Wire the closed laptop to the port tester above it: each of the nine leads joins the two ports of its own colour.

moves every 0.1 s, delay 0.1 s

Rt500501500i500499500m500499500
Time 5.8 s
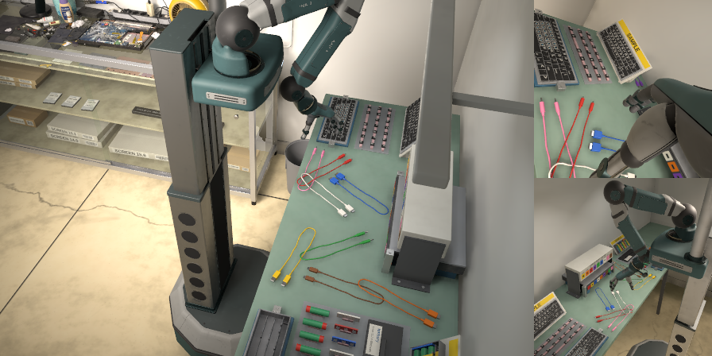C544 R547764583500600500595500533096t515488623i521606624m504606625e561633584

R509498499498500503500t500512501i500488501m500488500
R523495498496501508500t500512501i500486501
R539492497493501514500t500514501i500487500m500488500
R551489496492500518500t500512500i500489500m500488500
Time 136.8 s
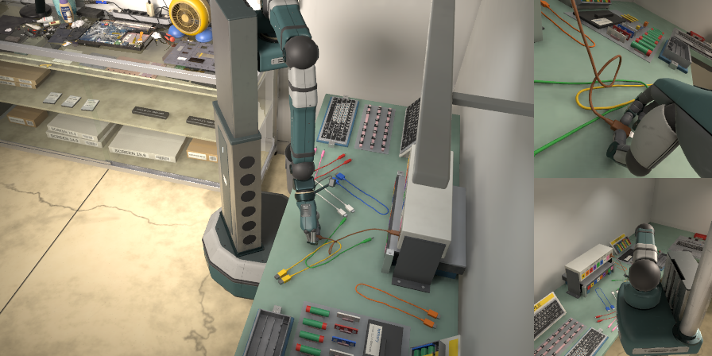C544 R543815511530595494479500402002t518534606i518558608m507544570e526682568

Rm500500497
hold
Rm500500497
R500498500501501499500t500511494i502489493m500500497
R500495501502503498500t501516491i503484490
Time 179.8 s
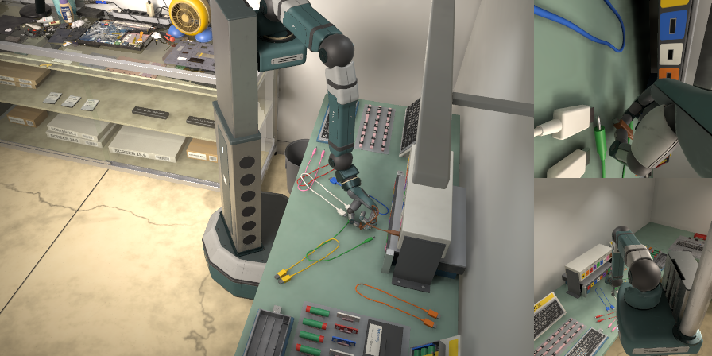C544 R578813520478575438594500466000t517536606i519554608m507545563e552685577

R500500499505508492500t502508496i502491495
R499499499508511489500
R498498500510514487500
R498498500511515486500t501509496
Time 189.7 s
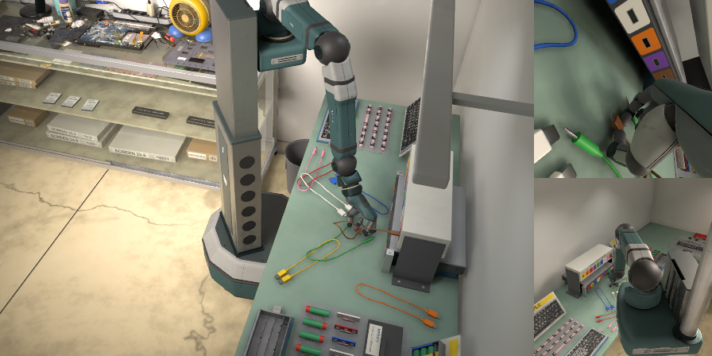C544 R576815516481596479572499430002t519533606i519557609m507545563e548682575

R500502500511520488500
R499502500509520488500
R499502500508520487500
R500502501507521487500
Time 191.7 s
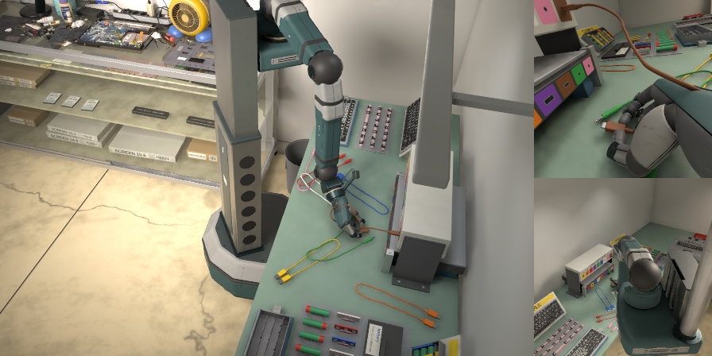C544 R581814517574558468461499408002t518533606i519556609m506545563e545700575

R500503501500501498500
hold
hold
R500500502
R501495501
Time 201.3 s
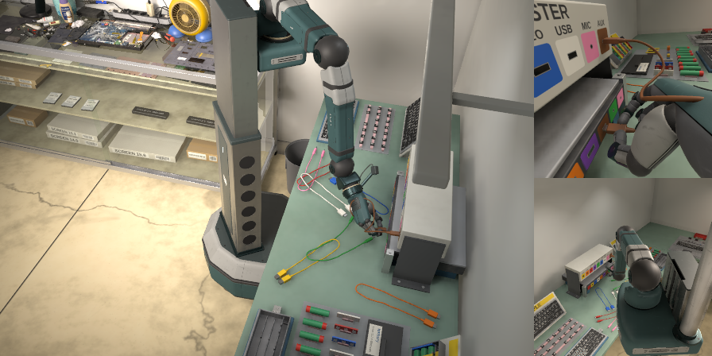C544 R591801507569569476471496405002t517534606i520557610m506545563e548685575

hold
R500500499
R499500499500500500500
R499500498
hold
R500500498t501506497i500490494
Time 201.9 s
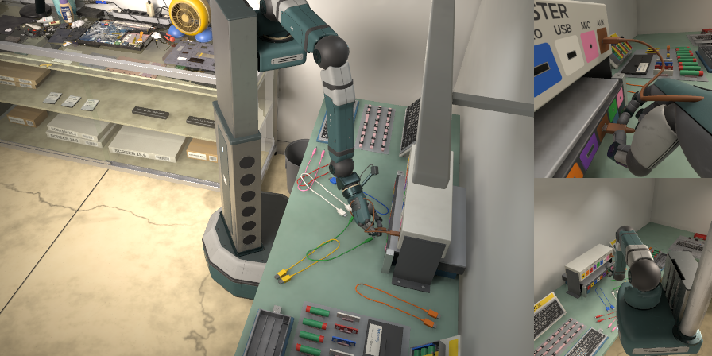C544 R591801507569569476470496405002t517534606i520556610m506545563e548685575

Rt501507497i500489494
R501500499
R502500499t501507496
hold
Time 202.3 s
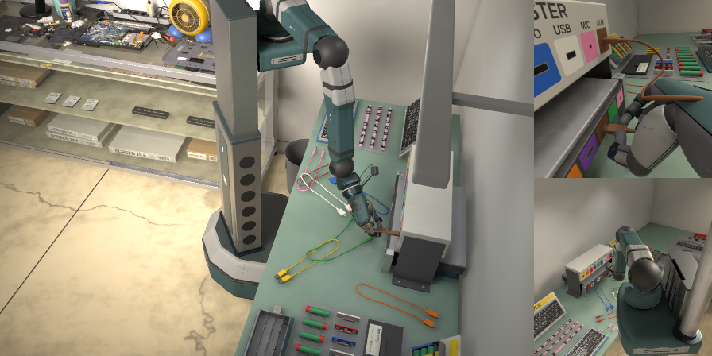C544 R591801507569569476470496405002t517534607i518556610m506545563e548686575

R502500500
hold
hold
R502499500t502510495i503487492
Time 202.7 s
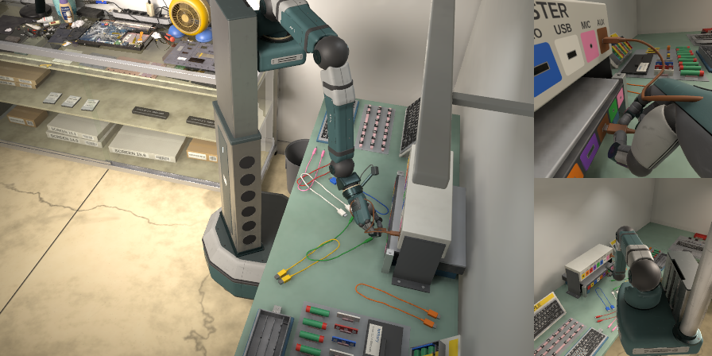C544 R591801507569569476470496405002t517534606i518556610m506545563e548686575

R503499500500500499500t503517490i504480486m500500501
Rt504524485i506475480
hold
R503499499
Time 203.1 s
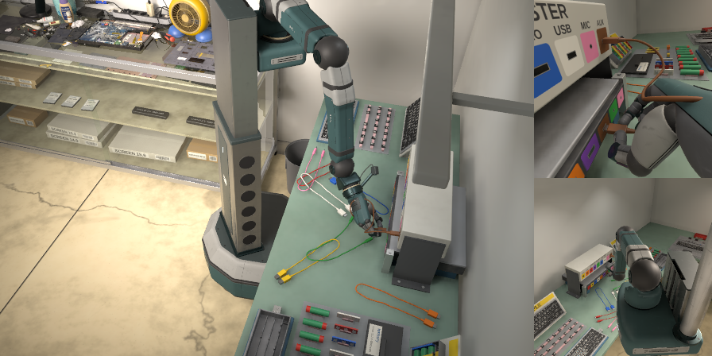C544 R591801507569568476470497405002t517534606i518557610m506545564e548686575

R503499498t504524484m500500499
hold
R504500498
hold
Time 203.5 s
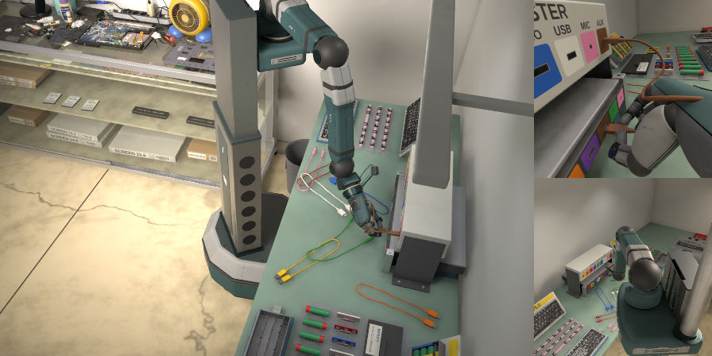C544 R592801507569568476470497405001t516534606i518557610m506545563e548686575

R505499499
hold
Ri507473479
hold
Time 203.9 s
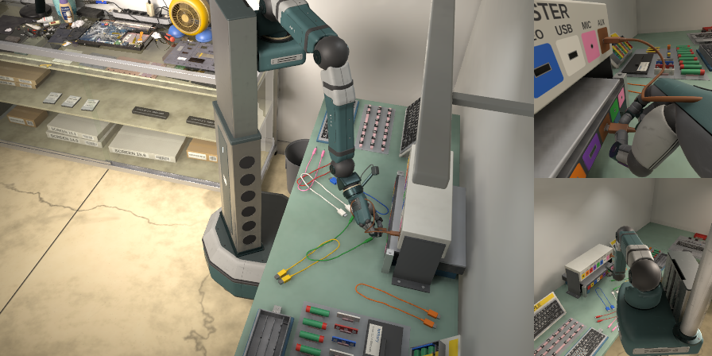C544 R592801507569568476470497405001t516535606i518557610m506545563e549686575

hold
hold
hold
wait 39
R503499499499500499500
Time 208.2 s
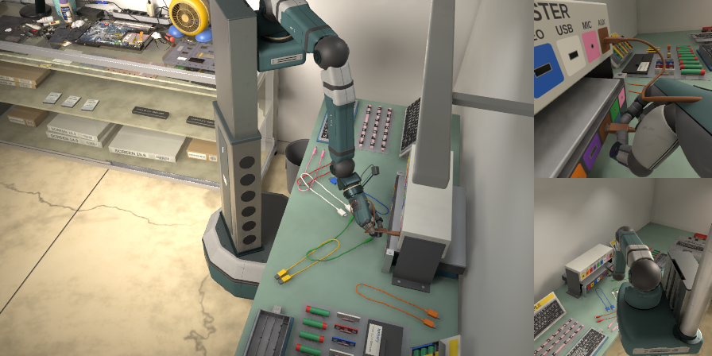C544 R592801507569568476470497405001t516535606i518557611m506545563e549686575

R503499500499501496500
R503500500499503493500
R503500501499504491500
R503500501499504491500
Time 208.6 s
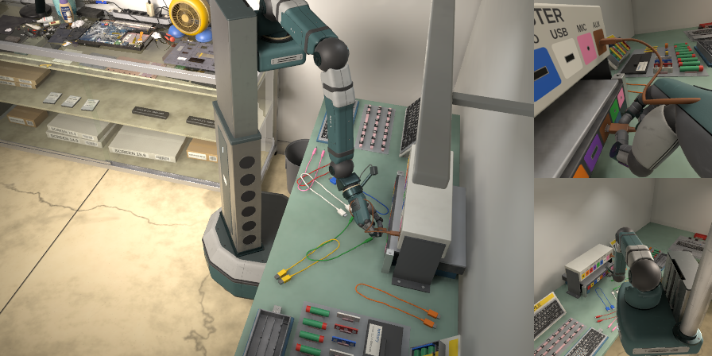C544 R592801507575560472465499406001t516535606i518557611m506545563e549688575

R503499501499503491500
R504499501499503492500
hold
hold
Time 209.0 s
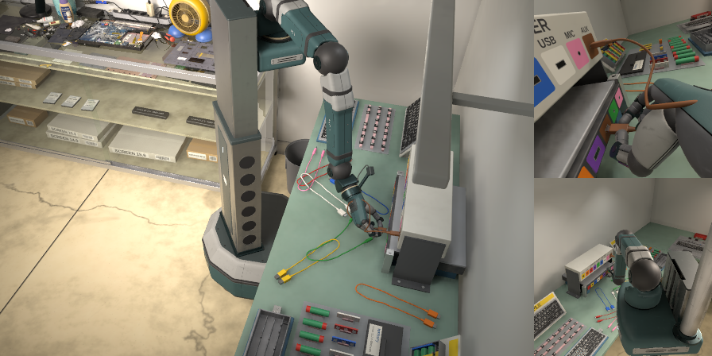C544 R592801507579554469462502408001t516535606i518557611m506545562e549691575

R504498499
R505498498
hold
hold
hold
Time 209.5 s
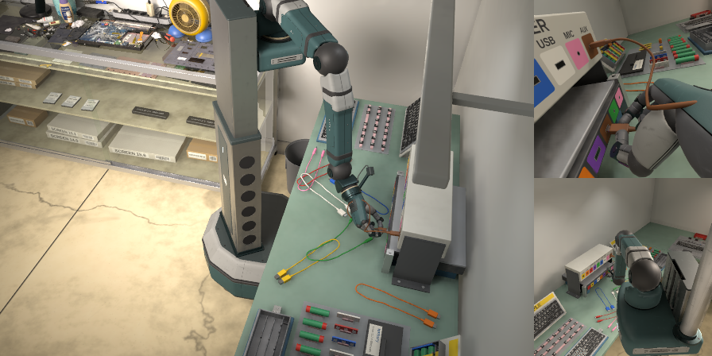C544 R593801507579553469462502407001t515535606i518557611m506545562e549691575

hold
hold
hold
hold
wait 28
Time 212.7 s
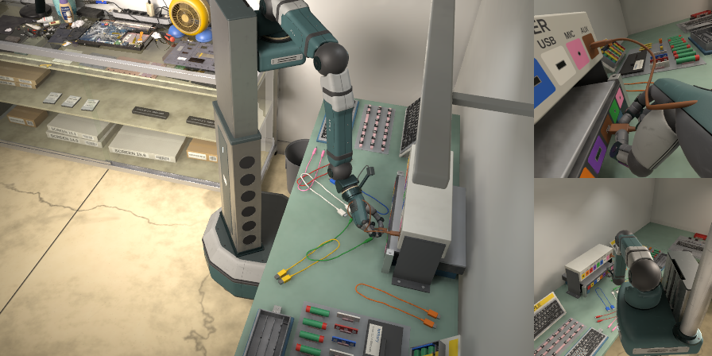C544 R593801507579553469462502407001t516535606i518557611m506545562e549691575

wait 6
R504497500
hold
R504497499
hold
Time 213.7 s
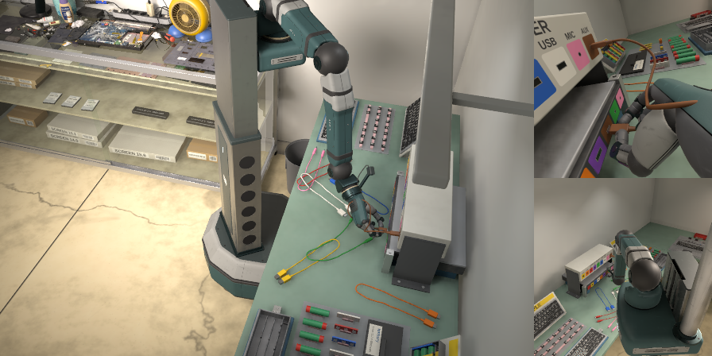C544 R593800507579553469462502407001t516536606i518558611m506545562e549691575

hold
R504499499
hold
R504499498
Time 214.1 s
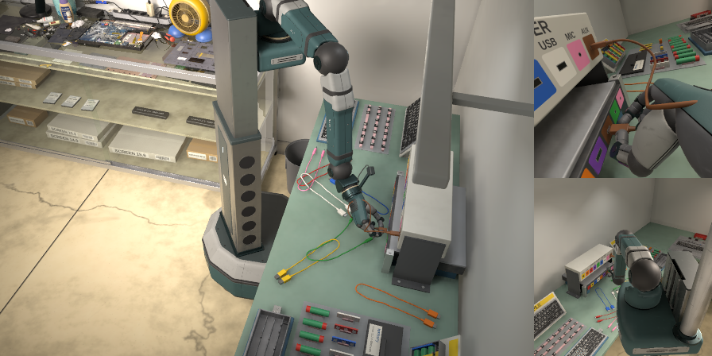C544 R593800507579553469462502407001t516535606i518557611m506545562e549691575

hold
R504498498499500499500
hold
hold
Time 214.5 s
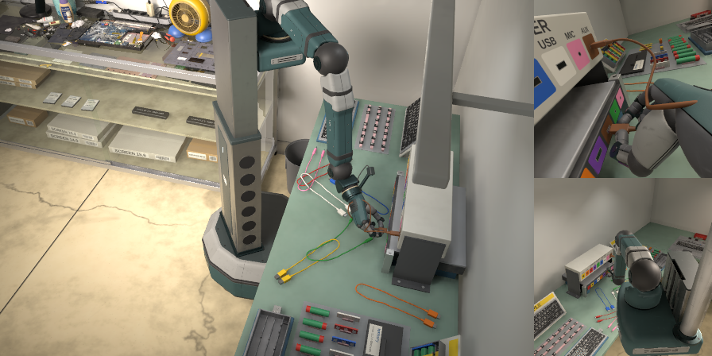C544 R593800507579553469462502408001t516535606i518557611m506545562e549691576

R505498498
hold
hold
hold
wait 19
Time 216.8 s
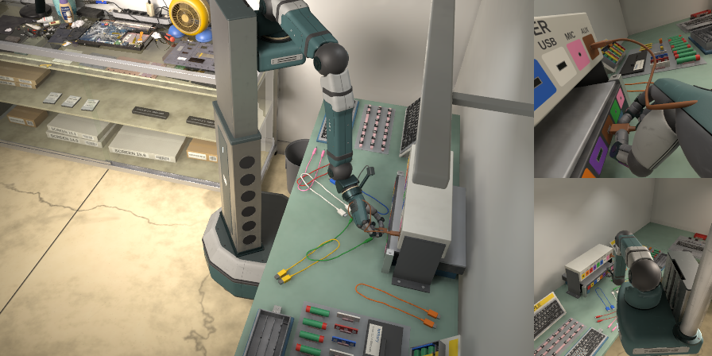C544 R593800507579553469462502408001t516535606i518557611m506545562e549691576

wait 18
R504499498
hold
R505498498
hold
R506499497
hold
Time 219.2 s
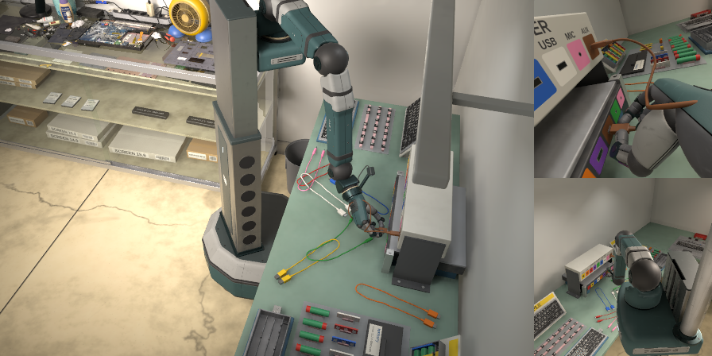C544 R593800507579553469462502408001t516535605i518557611m506545562e549691576

R506498498499500499500
R506498497
R507498497
hold
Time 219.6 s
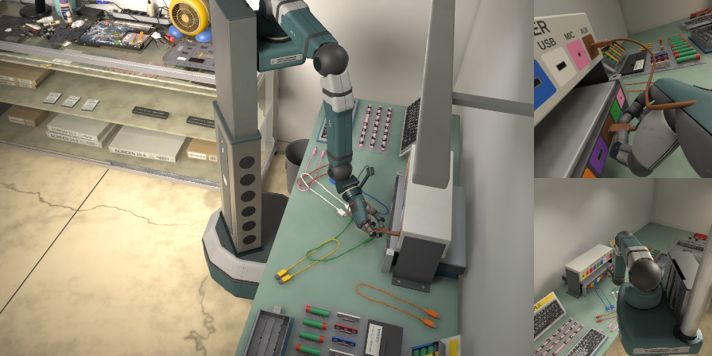C544 R593800507579552468462502408001t516536605i518558611m506545562e549692576

hold
hold
hold
hold
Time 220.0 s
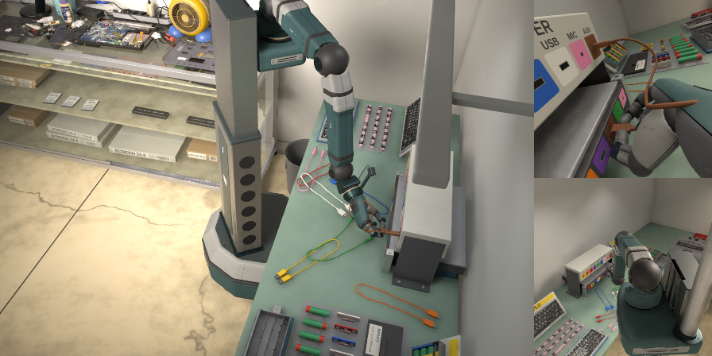C544 R594800507580552469462502407001t515536605i518557611m506545562e549692576

R502499499t505522486i506474480m500500501
R501499499t504517491i505480484m500500503
R499499500t503504497i502494492m500498507
R497498501t502495501i500506496m500499507
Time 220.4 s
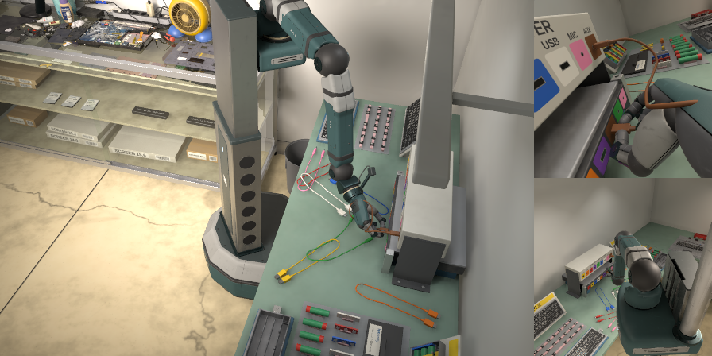C544 R594800507580552468462502408001t516535606i518558610m507544564e549692576

R495498502500501500500t502493502i499507497m500500507
R493497503t501493503i499507499m500501508
R490496504500501500500t500497500m499501509
R486493506500502500500t500500499i500501500m499501507
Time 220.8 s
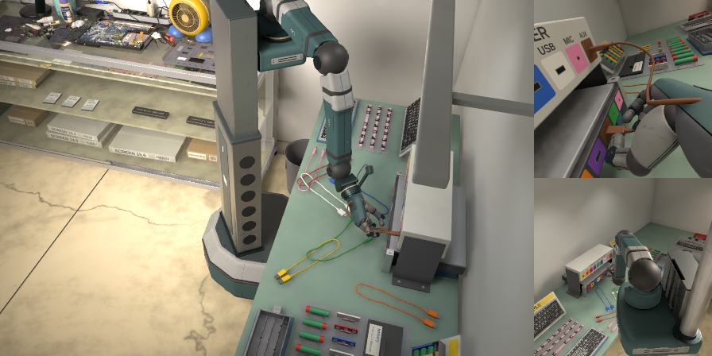C544 R591799508579552467461502408011t517528608i517566607m506544574e548690575

R484491513m500500502
R485489519500501500500i500499500m500500498
R487489523500500502500
R488490525500498505500
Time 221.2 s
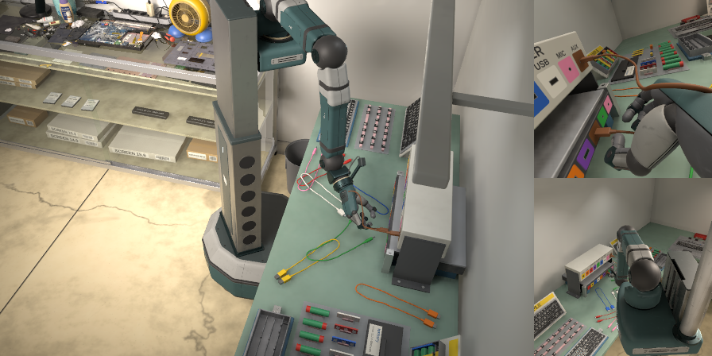C544 R584795515578553466459501409010t518529607i518565607m506544575e547683574

R487491528500497508500
R487492529500496509500
R489493526500496509500
R492495520500497507500
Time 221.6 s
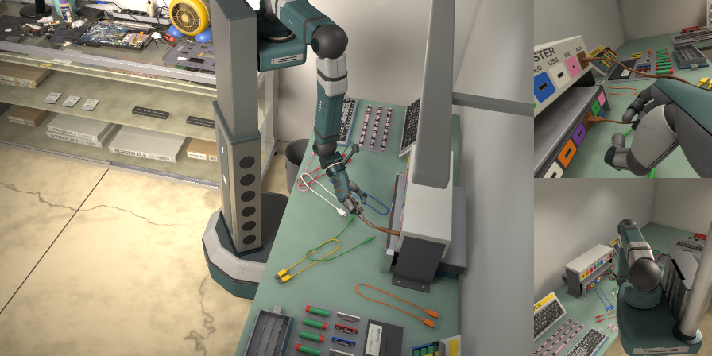C544 R578792526573562470464496407010t518529607i518565607m506544575e546675574

R496497511500498504500
hold
hold
hold
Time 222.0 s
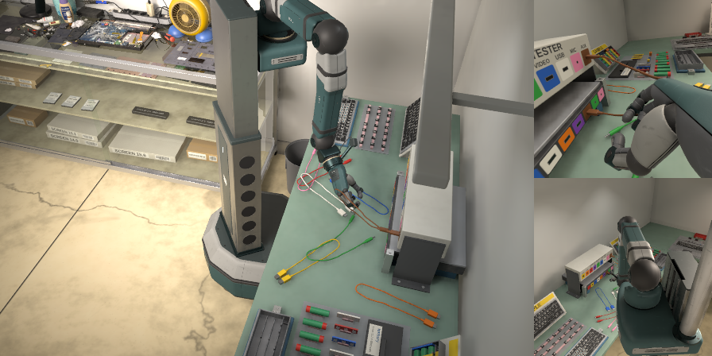C544 R577791529571565471466495406010t518529607i518565607m506544575e546673575

R499506496501500502500t500497500i500503500
R499514493503499505500
R498520490504498507500
R499524487505497509500
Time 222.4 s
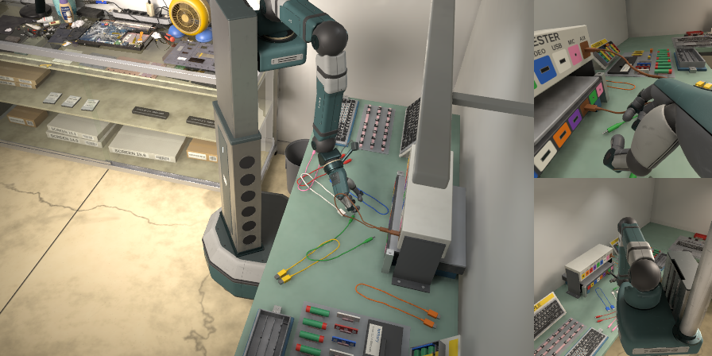C544 R577798526566571476469497405014t517526607i518568607m506544575e546675574

R500525484506497510500
R500524483506496510500
R502518483504496509500
R503513484503495508500
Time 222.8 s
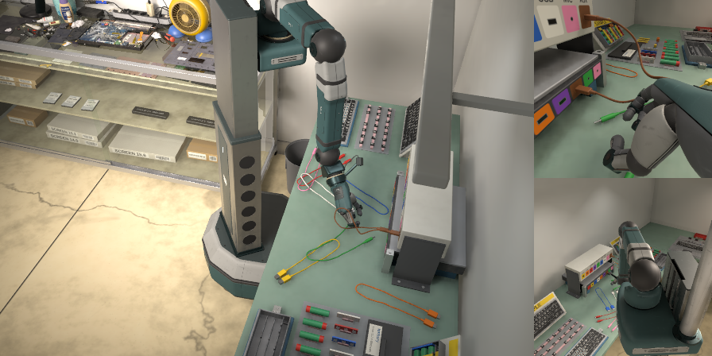C544 R578807519557581485475500403015t518526607i518568607m506544575e545681573

R505508483502495508500
R505505482502495507500i499500500
R505503484502496506500
R504502488501496505500
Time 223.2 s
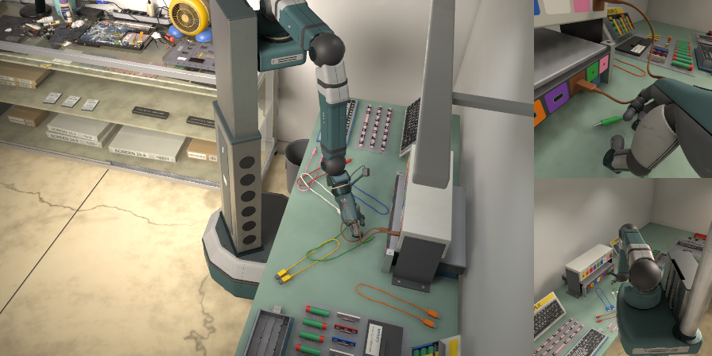C544 R580810513549586491482500402015t518526607i517568607m506544575e545683573

R502501494
hold
hold
R504500494501492508500
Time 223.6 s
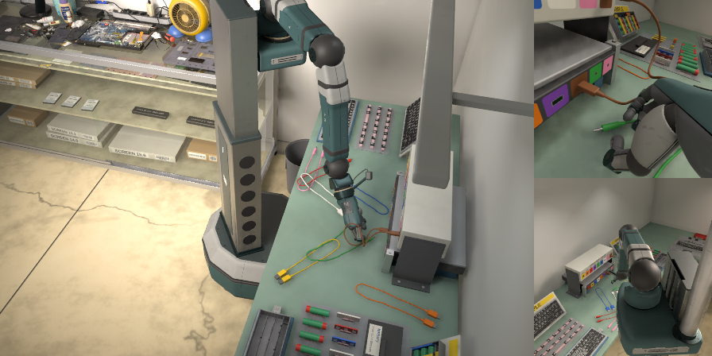C544 R580810512548587492483500401015t518526607i517568607m506544575e545683573

R508501489502485516500i500500501
R508506490501485515500
R505510494501489510500
R502511497501494505500
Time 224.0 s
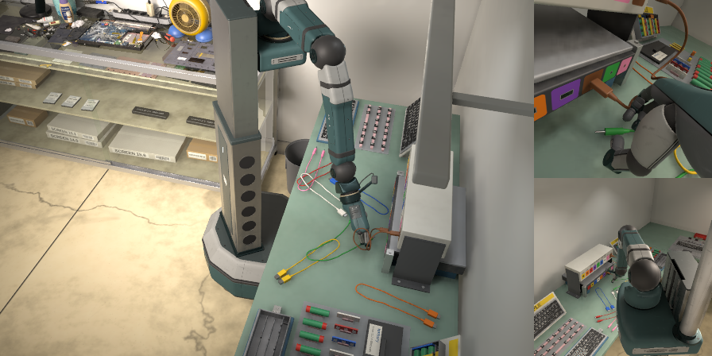C544 R582813508531595501503500400015t518526607i517568608m506544575e546686574

R501508498500498502500
R500505500i500499499
hold
hold
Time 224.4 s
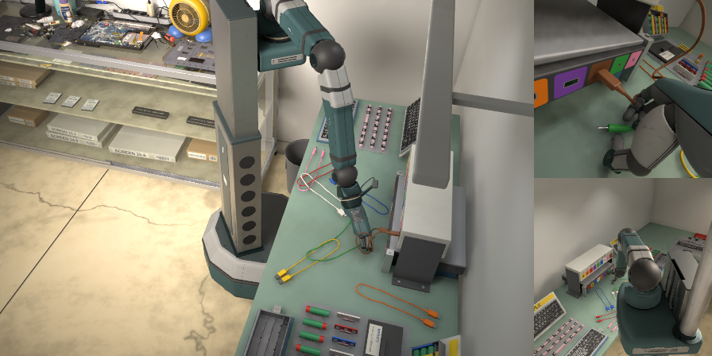C544 R583815508530596501504500400014t518526607i517568608m506544575e546688574

hold
Rt500505500i500495500
hold
Ri501495500
Rt500502500i501495500
Ri501495500
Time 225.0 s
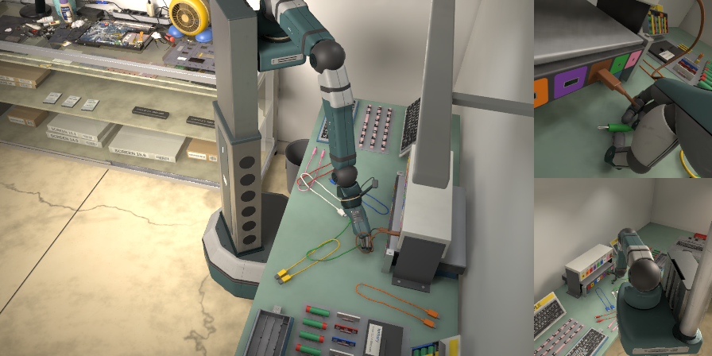C544 R583815508530596501504500400007t518531607i518563608m506544574e546688574

Rt500502500i500495500
Rt500503500i500495500
Rt500504500i500495500
Rt500504500i501495500
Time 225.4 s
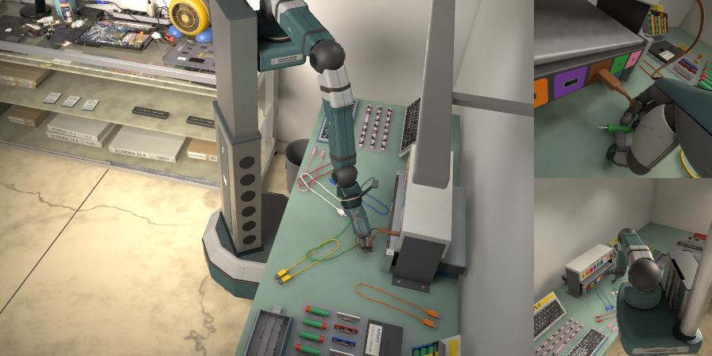C544 R583815508530596501504500400001t518533607i518557608m506544574e546688574

Rt500501499i500498499m500500499
Rt501504497i501495497m500500497
Rt501507496i502493496
Ri501493496m500500497
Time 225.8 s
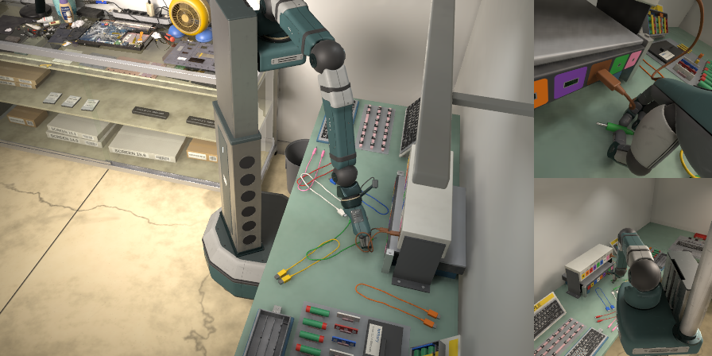C544 R583815508530596501504500400000t518534606i519555608m506544572e546688574

Rm500500497
Rm500500497
Rm500500497
Rm500500497
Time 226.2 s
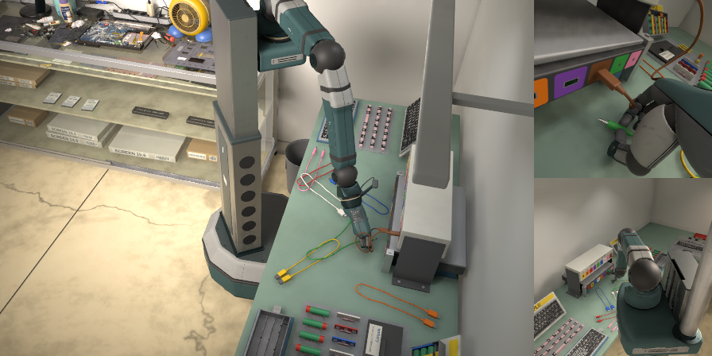C544 R583815508530596501504500400000t518535606i519554608m506544568e546688574

R498500501500503497500
R495500503500510492500t500507497m500500497
R492501504499514487500
R492501504498514486500
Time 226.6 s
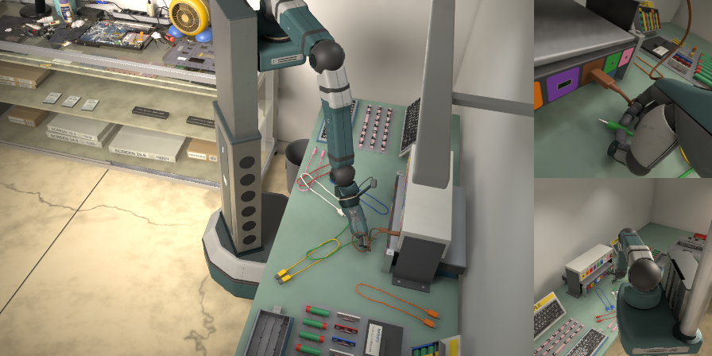C544 R581815509540592497492500400000t518535606i519554608m506544565e545688573

R492501504498514486500i501493497m500501498
R492501504497514485500
R494501504497510488500
R497501503499505494500
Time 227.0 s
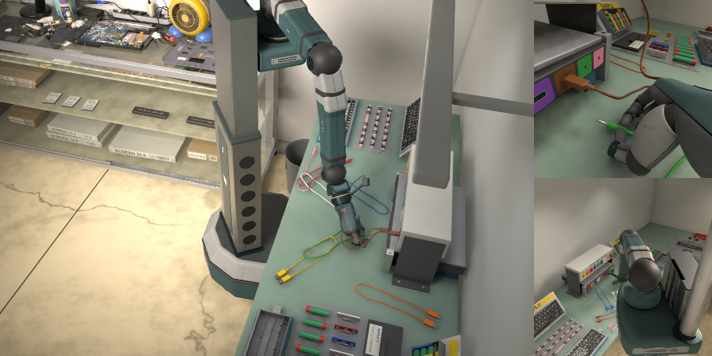C544 R579815510555582485474500403000t518535607i519554608m506545563e543691573

hold
hold
R500498502t501509496i502492496
R499495504t501511494i502490494
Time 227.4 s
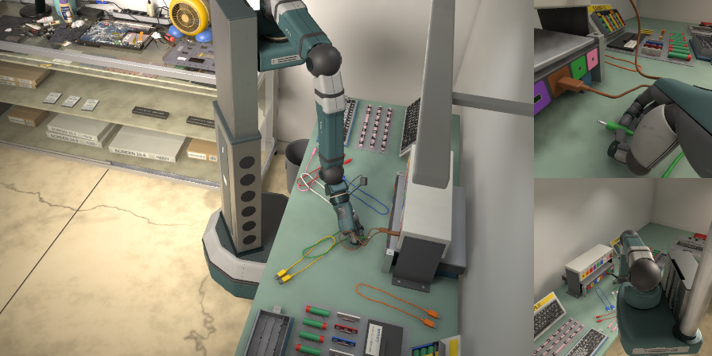C544 R578815510557581485473501404000t518535607i519554608m506545563e543690573

R499491506
R498487508
R499480511500499500500
R501474512501499501500
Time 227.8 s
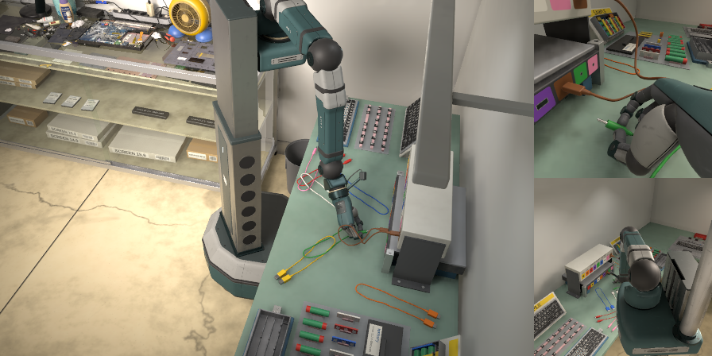C544 R578809514557581485473500404000t518535607i521554608m506545563e544684573

R504469506505499502500
R507468497510498505500
R510471486514498507500
R511476477515499507500
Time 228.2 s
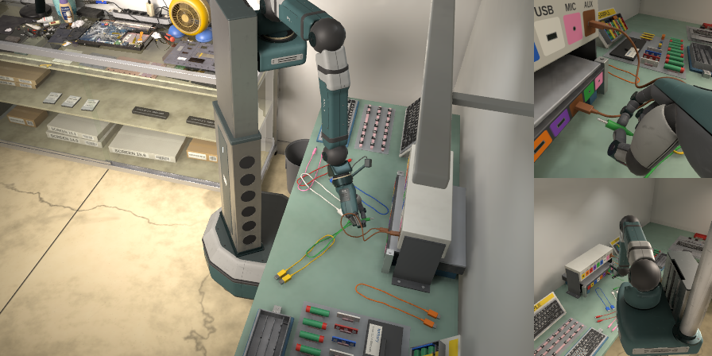C544 R580797513551586496475511404000t518535607i521554608m506545563e544669575

R509488472511500505500
R505501472506500503500
R502512478
R500516487500501500500
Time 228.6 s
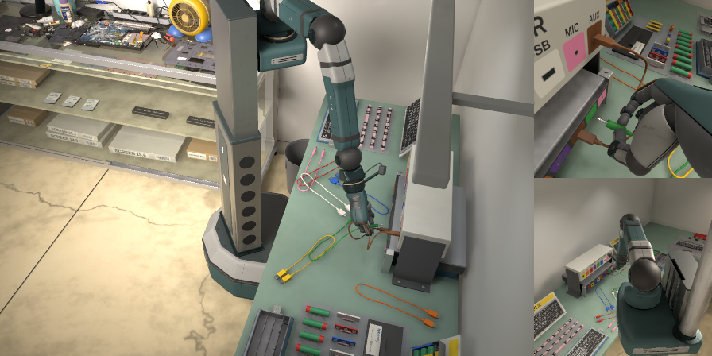C544 R583797502547588506474520406000t518535607i521554608m506545563e544672574

R500515494
R500512497
R500507498
hold
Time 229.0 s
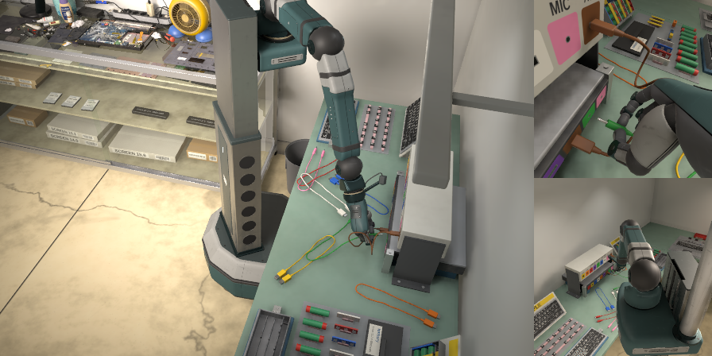C544 R583801501547588505474520406000t518535607i521554608m506545563e544678573

hold
hold
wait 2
R501501500501500500500
R503501500502501500500
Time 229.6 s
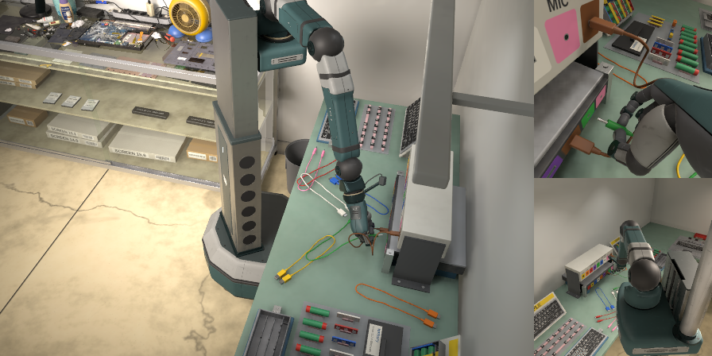C544 R583801501547588505473520406000t518535607i521554608m506545563e544678573

R505501499502501500500
R507500498502500500500
R507500498
R505500498
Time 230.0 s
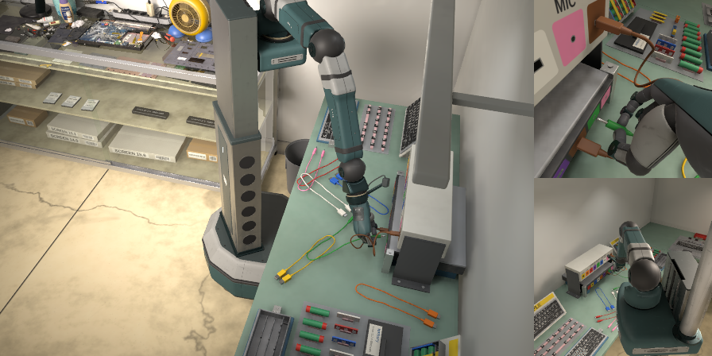C544 R586801500547588508473523406000t518535607i521554608m506545563e545680573

R504500499501500500500
R505499499
hold
hold
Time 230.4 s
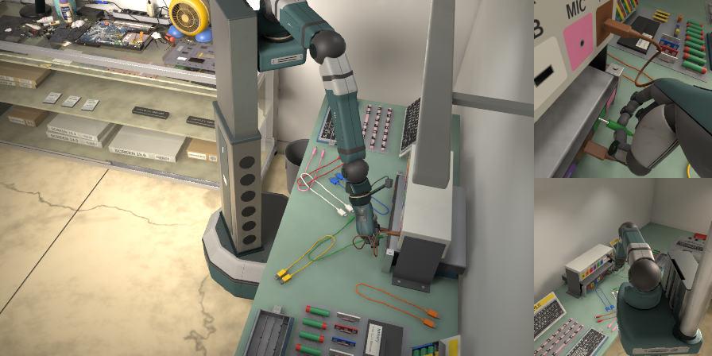C544 R587801500547588509473524407000t517536606i521554608m506545563e545681574

hold
hold
hold
hold
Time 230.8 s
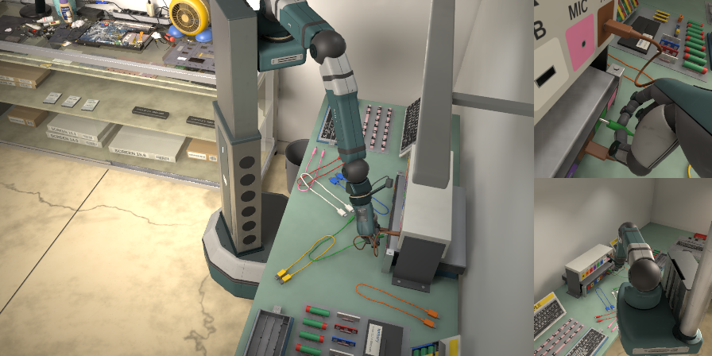C544 R587801500547588508473524407000t517536606i521554608m506545563e545681574

hold
hold
hold
hold
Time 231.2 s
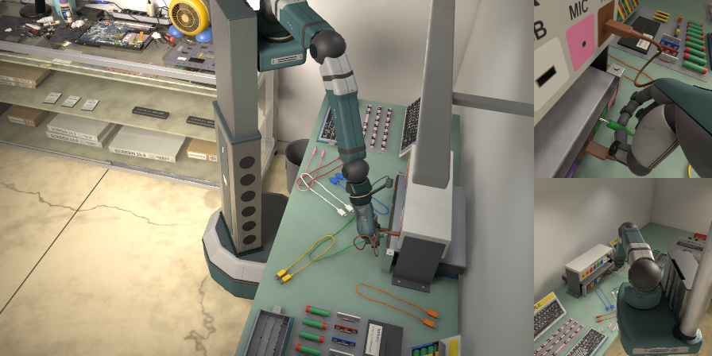C544 R587801500547588508473524407000t517536606i521554608m506545563e545681574

hold
R496501500500501500500
R492502501
R488506501498502499500t501508497i499492496
